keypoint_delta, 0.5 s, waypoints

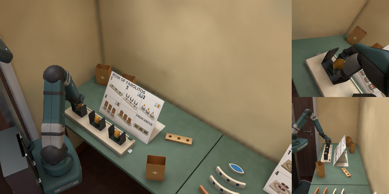R -404 1357 1276, -17 98 4, 25 0 97, 28, tips 15 25 124, 24 68 125, 7 68 125. Base. Camera 1451, 2 70 71, 100 -2 0

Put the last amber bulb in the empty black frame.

R499502500497499483505500515t500493500i500509500m500509500
